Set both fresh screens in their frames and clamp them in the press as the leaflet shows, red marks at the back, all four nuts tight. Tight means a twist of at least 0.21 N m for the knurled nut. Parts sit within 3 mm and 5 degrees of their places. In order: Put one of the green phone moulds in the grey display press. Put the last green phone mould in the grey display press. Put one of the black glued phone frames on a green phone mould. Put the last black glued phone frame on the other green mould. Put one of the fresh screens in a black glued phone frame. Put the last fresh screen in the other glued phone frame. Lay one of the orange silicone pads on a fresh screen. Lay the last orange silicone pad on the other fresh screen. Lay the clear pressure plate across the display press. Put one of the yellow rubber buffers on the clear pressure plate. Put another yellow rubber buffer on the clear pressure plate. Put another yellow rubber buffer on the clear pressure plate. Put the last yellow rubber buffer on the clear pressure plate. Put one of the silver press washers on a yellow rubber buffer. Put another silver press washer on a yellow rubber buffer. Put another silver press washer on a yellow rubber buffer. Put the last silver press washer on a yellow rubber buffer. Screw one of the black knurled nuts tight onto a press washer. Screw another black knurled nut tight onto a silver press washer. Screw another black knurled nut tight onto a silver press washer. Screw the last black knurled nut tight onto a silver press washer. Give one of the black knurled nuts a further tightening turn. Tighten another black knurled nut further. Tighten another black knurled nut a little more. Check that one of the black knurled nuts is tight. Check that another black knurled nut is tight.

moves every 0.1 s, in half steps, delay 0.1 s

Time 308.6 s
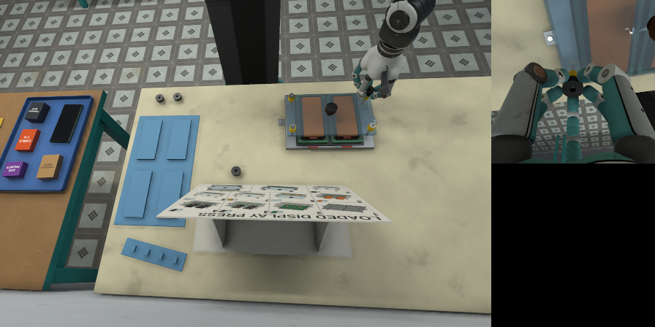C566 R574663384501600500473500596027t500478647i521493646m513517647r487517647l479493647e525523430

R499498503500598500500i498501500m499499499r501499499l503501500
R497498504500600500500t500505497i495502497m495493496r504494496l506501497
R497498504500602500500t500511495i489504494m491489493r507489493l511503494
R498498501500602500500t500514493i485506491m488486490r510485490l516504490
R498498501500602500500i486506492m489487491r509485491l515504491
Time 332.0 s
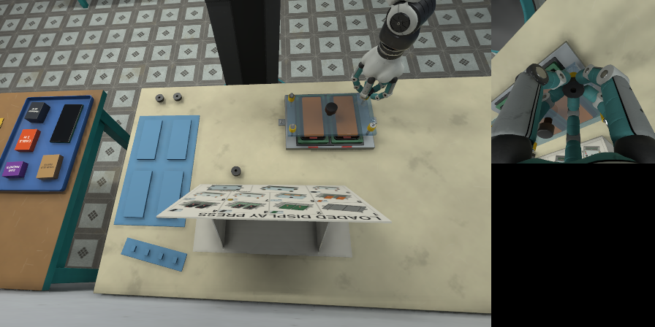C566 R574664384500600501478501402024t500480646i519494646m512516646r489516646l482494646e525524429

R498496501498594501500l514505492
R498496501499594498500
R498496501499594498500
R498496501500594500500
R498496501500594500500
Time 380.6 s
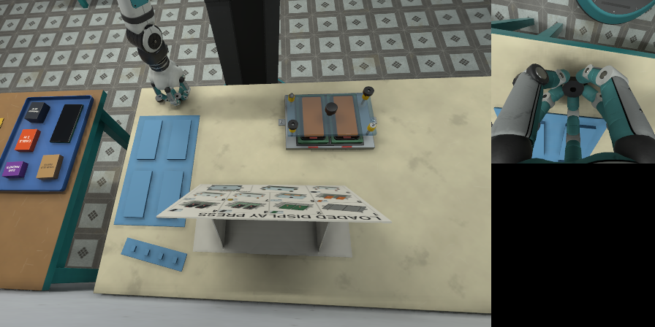C566 R421680401500600500568500427025t500480647i519494647m511516646r488517647l481494647e439520425

Rt500511494r509485491
hold
Ri486506492
hold
R504494500500498500500
R512482498500494500500
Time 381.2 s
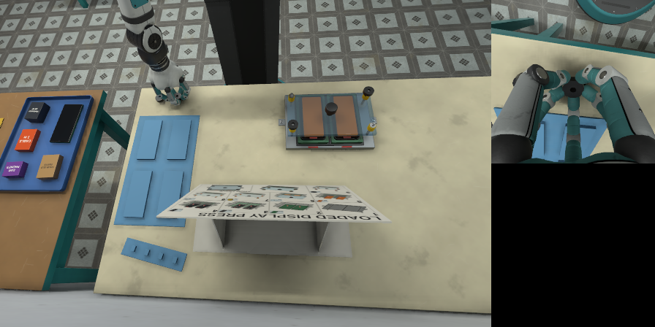C566 R421679401500600500569500427024t500480647i518494646m511516646r489517647l482494647e440520425

R527474495500488500500
R544470490500482500500
R560470484500476500500
R573470479498468501500
R583472476500464500500
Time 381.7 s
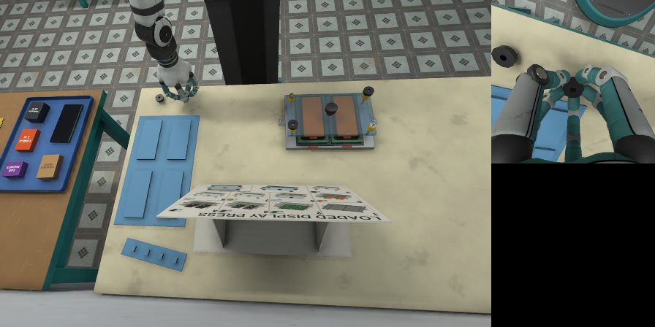C566 R435672397499600500582501442024t500480647i518494646m511516646r489517647l482494647e451513426

R587472476499464498500r507485492
R587474476499464498500
R588476478499462498500
R587480476499462498500
R586480475499462498500
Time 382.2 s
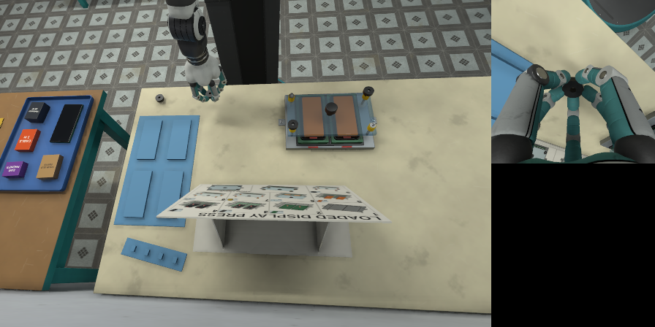C566 R461665389499600500597501478024t500480647i518494646m511516646r488517647l482494647e467508427

R588480474502462499500
R588480474501462497500
R587482476499464498500
R585484477499462498500
R587484476499462498500
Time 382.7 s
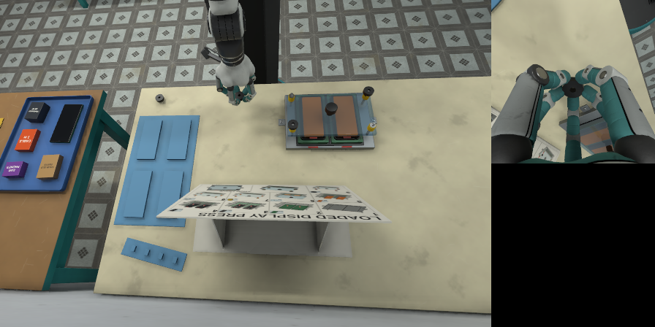C566 R483661383499600500599501510024t500480647i518494646m511516646r488517647l482494647e480507428

R586486475501462497500
R586486475501462497500
R584486475499464498500
R585484477499464498500
R585486477499462498500
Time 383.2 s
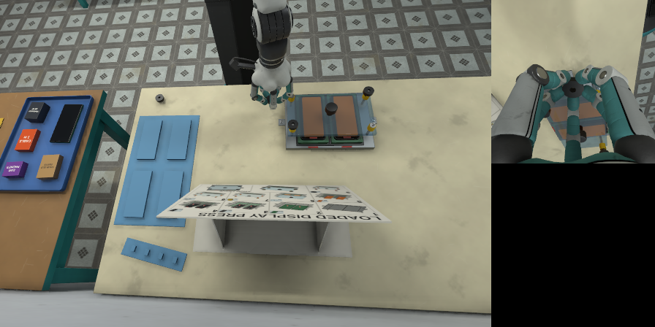C566 R510657375499600500588501547024t500480647i518494646m511516646r488517647l482494647e492509428

R586488475499462498500
R586488475500462500500
R584488475502462499500
R585490477501462497500
R584492475499464498500
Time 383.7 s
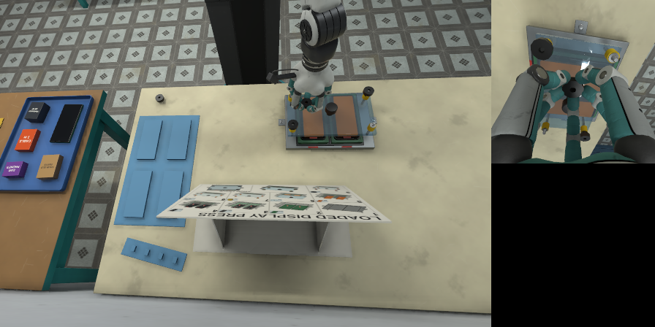C566 R532655368499600500568500573024t500480647i518494646m511516646r488517647l482494647e502513426

R584492475499464498500
R586492475499462498500
R587494476499462498500
R585496477499462498500
R583500476500464500500m493489493r507484491
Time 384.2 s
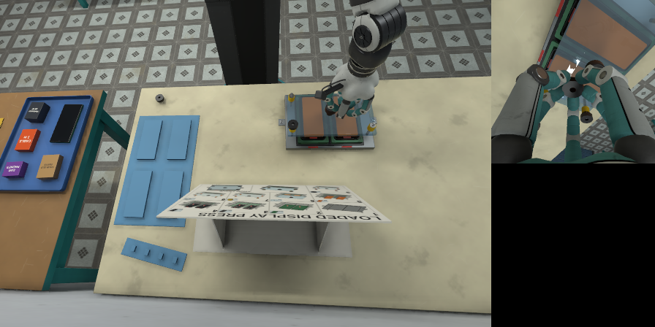C566 R558654361500600500535500594024t500480647i518494646m511516646r488517647l481494647e514521423

R576502477500466500500
R568506482499470498500
R552510486499478498500
R534516491499486498500
R519514497499490498500
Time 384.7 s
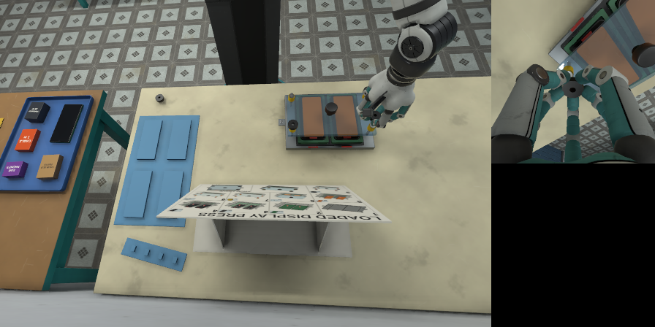C566 R573657356499600500514500599024t500480647i518494646m511516646r488516647l481494647e522530419

R506506499
hold
R496498502
hold
hold
hold
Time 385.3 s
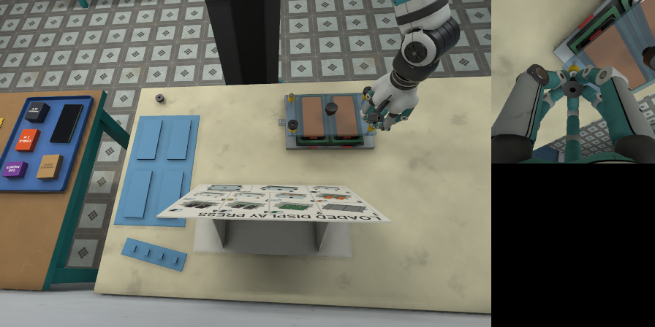C566 R574658356500600500512500599024t500480647i518494646m511516646r488516647l481494647e523532419

R496496502
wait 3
R496504505499500498500
R494512506498500496500
R495514503
R498512501
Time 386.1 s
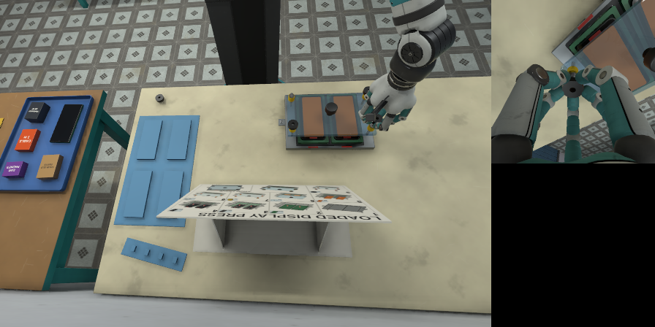C566 R573660356501600499512501599024t500480647i518494646m511516646r488516647l481494647e523532418

R498510501
R499508503
R499506503
R497504504t499511494i487505493m494489494r507484491
R497502504
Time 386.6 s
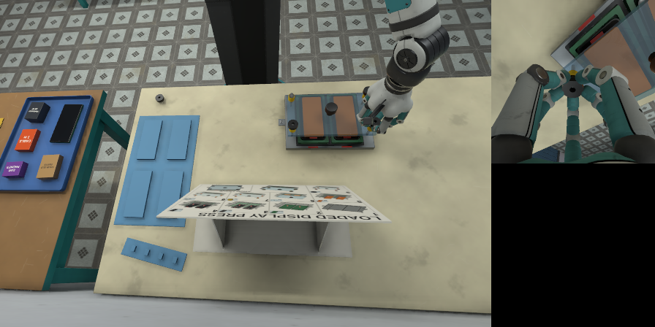C566 R573662356502600499512501599024t500480647i518494646m511516646r488516647l481494647e523533418

hold
hold
R499502503503500501500t499512494i486506492r508484491l518505490
R499502503504502503500
R499502503502516504500
R499502503501534502500t499512494m493488493r508483490l518506489
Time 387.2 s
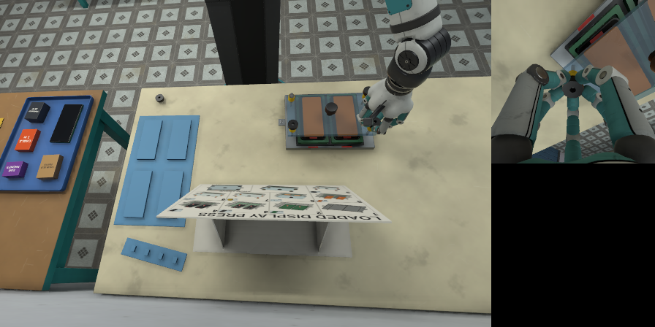C566 R573662356500600500517500599024t500480646i518494646m511516646r488516647l482494647e524534417

R497502504500564500500
R497502504500590500500
R497502504500602500500
R497502504500606500500
R497502504503606501500
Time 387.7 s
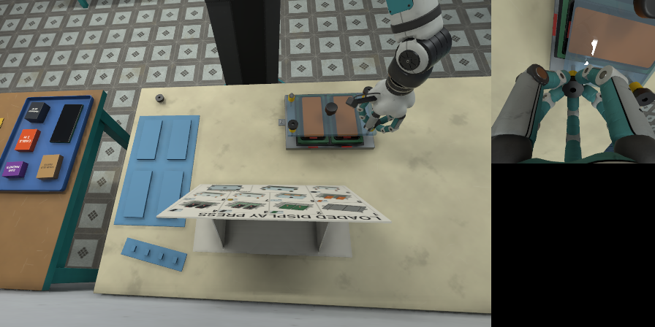C566 R573663356500600500582500557024t500480646i518494646m511515646r488516647l482494646e524534417

R497502504503604501500
R497502504500604500500
R497502504500604500500t499512494m492489493l518504490
R497502504501606502500
R497502504501606502500
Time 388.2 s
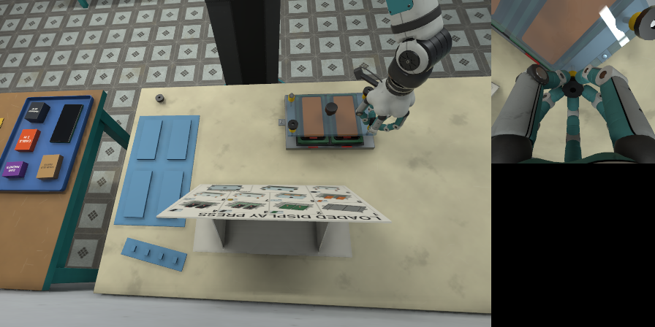C566 R573663356500600500593500463024t500480646i518494646m511516646r488516647l482494646e524534417

R497502504500604500500
R497502504500604500500
R497502504500606500500
R497502504500606500500
R497502504502604499500
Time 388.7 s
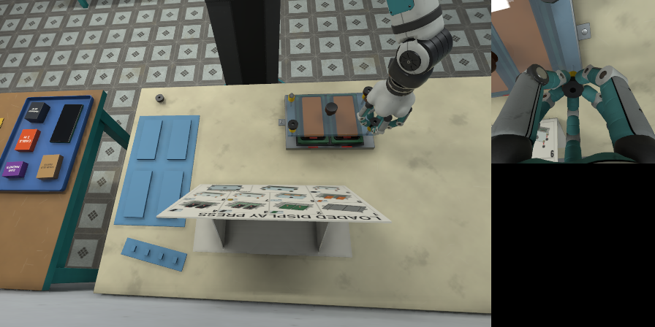C566 R573663356500600500521500402024t500480646i518494646m511516646r488516647l482494646e524534417

R497502504502604499500
R497502504501604502500
R497502504501604502500
R497502504500606500500
R497502504500606500500
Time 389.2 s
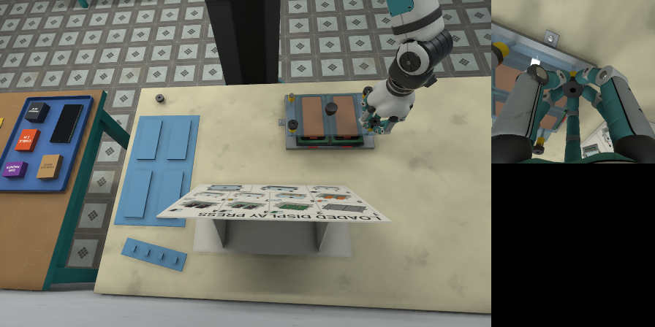C566 R573663356500600501431501428024t500480646i518494646m511516646r488516647l482494646e524535417

R497502504500604500500t499512494
R497502504500604500500t499512494
R497502504501604502500t499512494m493489493
R497502504501604502500t499512494
R497502504500606500500
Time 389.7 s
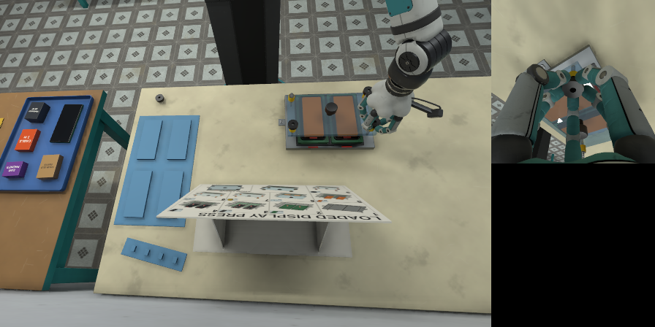C566 R573663356500600501401500516024t500480646i518494646m511516646r488516647l482494646e524535417

R497502504500598500500
R497502504500562500500
hold
hold
hold
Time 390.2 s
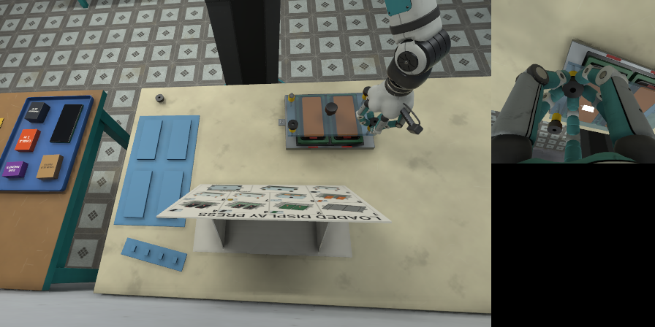C566 R573663356501600501419500559024t500480647i518494646m511516646r488516647l482494646e524534417

R498498501
hold
Rt499513494
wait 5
R497500504500498500500t499509496i490505495m495492496r506488494l513503494
R497502504500490500500t500503499i497501499m499498499r502496499l504501499
R497502504500464500500t500499500i501500500m500501500r500501500l499500500
R497502504500438500500m501500500
R497504504500416500500t500499499m501500499r500500499
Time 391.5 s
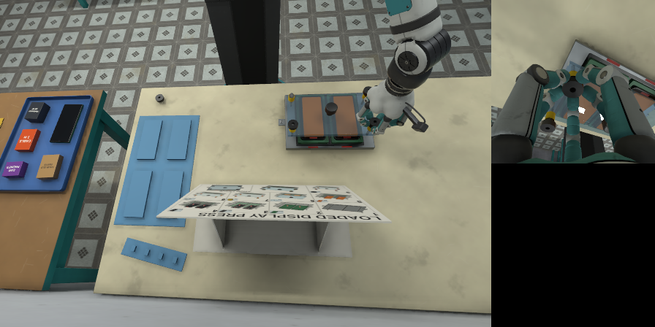C566 R573663356501600501407500537027t500478647i520494647m511517646r487518647l480493647e524534417

R497502504500402500500i501499500m501500500r499501500l499500500
R497500504500398500500t500497500i503498500m503502500r498503500l497499500
R499498503500398500500t500494500i506497500m505505500r497505500l494498499
R499498503499396498500t500495500i506498499
R498498501499396498500i504499500m502503501r498502500
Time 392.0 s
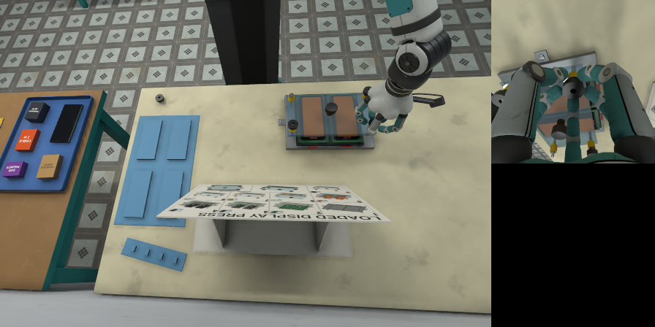C566 R573663356500600501416501446037t500473647i525491646m516521646r485521647l476492646e524535417

R496496502500398500500i501500501
R496498502500398500500i500500501l500500501
R499498503499398498500
R499498503502398499500
R498496501500398500500
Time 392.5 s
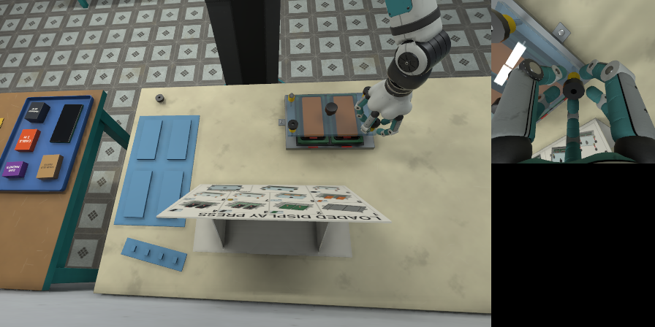C566 R573663356500600501497501400039t500473647i526491647m516522647r484522647l474491647e524535417

R498498501499398498500
R499498503499396498500
R496498502500396500500
R496496502500398500500
R498498501500398500500
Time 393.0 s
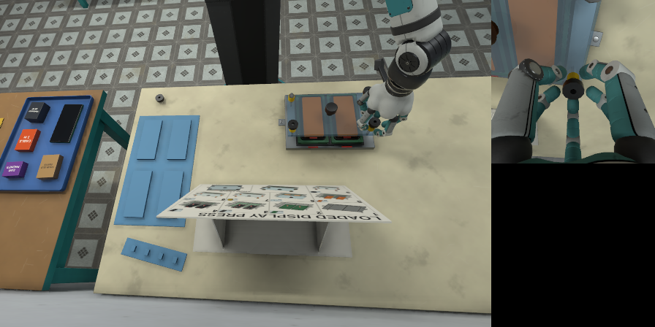C566 R573663356500600501587501450039t500473647i526491647m516522647r484522647l474491647e524535417

R499498503500398500500
R499498503499398498500
R499496503499398498500
R496498502500398500500
R496498502500396500500
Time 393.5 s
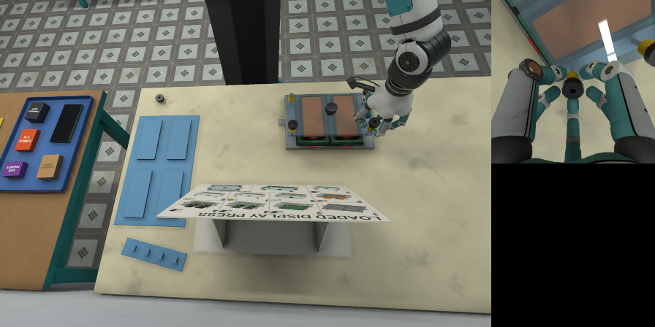C566 R573663356500600500594500534039t500473647i526491647m516522647r484522647l474491647e524535417

R498498501500396500500
R499496503499398498500
R497498504499398498500
R496498502500398500500
R498498501500398500500
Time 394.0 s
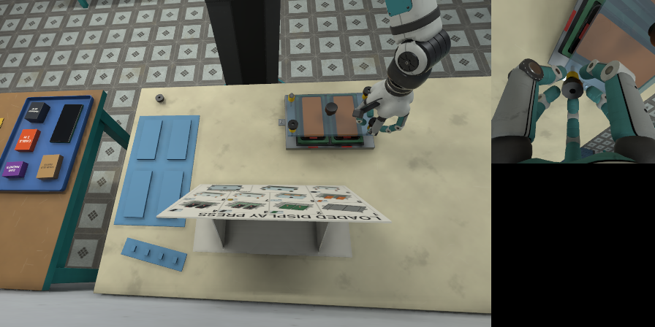C566 R573663356500600500524500597039t500473647i526491647m516522647r484522647l474491647e524535417

R499498503499398498500
R499498503499404498500
R496496502500440500500
hold
R498498501
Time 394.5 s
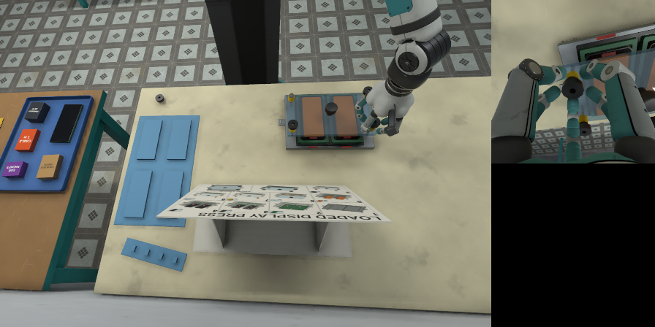C566 R573663356500600501460499592039t500473647i526491647m516522647r484522647l474491647e524535417

R499498503
R499498503500500500500
hold
Rt500503500i496502500m497496500r502497500l504502500
R499494503t500507500i494502500m497495500r503496500l505502500
R499492503500508500500t500505500m496495500r503495500l506502500
R498494501500524500500t500505500i494502499m496495499r504495499l506502499
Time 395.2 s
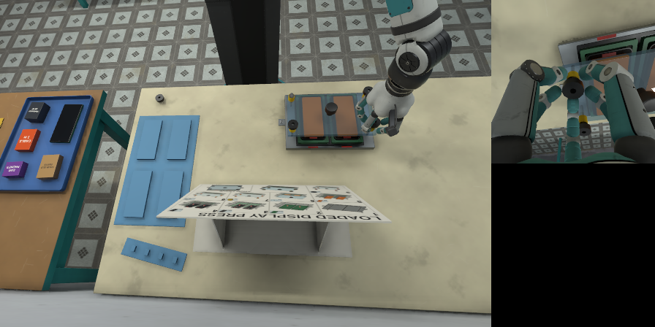C566 R573663356500600501461499592031t500477647i523493647m514519647r486519647l478493647e524534417

R496498502500550500500i498501499m498497499r502497499l503501499
R496498502500580500500t500503498i494502497m497495497r503496497l505502497
R499498503500600500500t500506497i490504495m494492495r505492495l510503495
R499498503500606500500t500509495i486505493m492490493r508489493l514504493
R497496504500606500500t500509495i485506492m491489492r508489493l514504492
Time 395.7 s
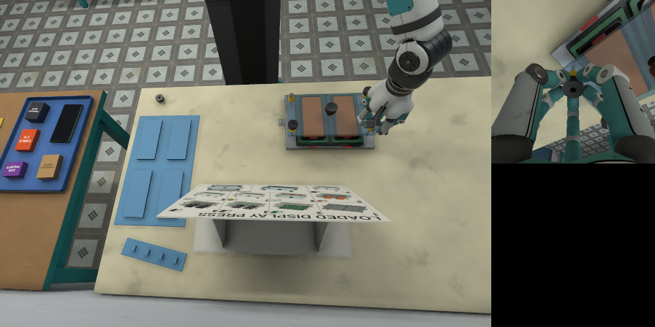C566 R573663356500600501536499593024t500480646i520493647m512515646r488516646l481495646e524534417

R496496502500606500500t500510495i484506491m490488492r509488493l516504492
R498496501501606502500m490489492l516503491
R499496503501604502500r509488492
R497496504498604501500
R497496504498606501500
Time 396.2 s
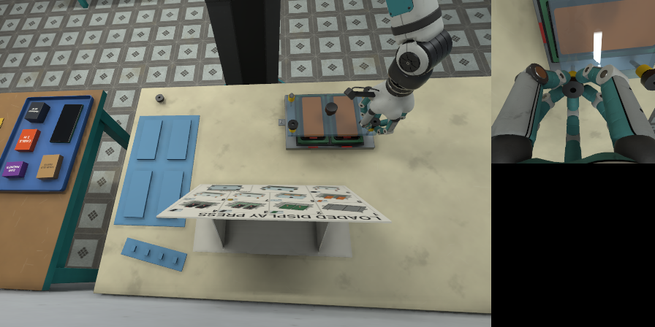C566 R573663356500600500598500521023t500480646i519493646m512515646r488515646l481495646e524534417

R497496504500606500500
R497496504502606499500
R497496504503606501500
R497496504501606502500
R497496504500606500500
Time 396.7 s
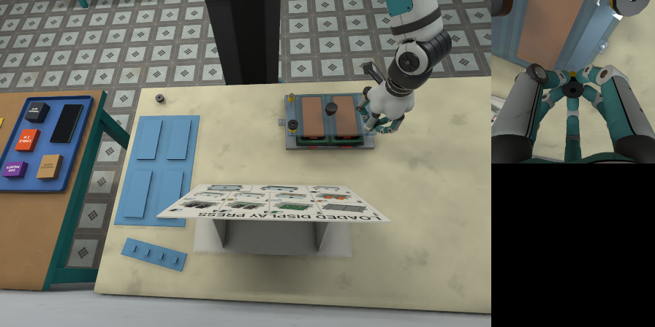C566 R573663356500600501577501436023t500480646i519493646m512515646r488515646l481495646e524535417

R497496504500606500500
R499496503501606502500
R499496503501606502500r509489492l516502491
R499496503500606500500
R499496503500606500500
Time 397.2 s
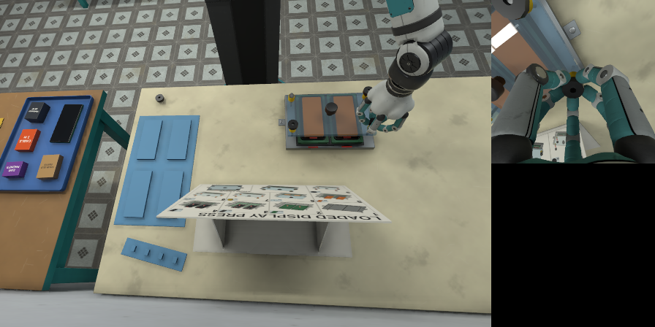C566 R573663356500600501478501403023t500480646i519493646m511515646r488515646l481495646e524535417

R499496503500606500500
R499496503500606500500
R499496503500606500500
R499496503500606500500
R499496503498606501500
